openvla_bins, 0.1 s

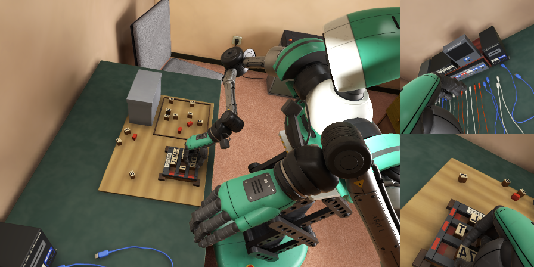R -27 112 1046, -15 83 54, -99 -17 -1, 8, tips 16 30 124, 16 61 125, 7 45 63, -10 43 56, -22 41 51. L 51 143 492, -12 66 74, 98 -6 21, 96, tips 15 12 123, 21 -106 124, 4 -106 125, -13 -107 122, -28 -104 102. Base. Camera 902, 12 -66 -74

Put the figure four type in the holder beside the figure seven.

128 129 129 128 128 128 0 127 124 130 128 132 130 128 128 128 128 128 128 128 128 128 128 128 128 128 128 128 255 128 128 128 128 128 128 128 128 128 128 128 128 128 128 128 128 128 128
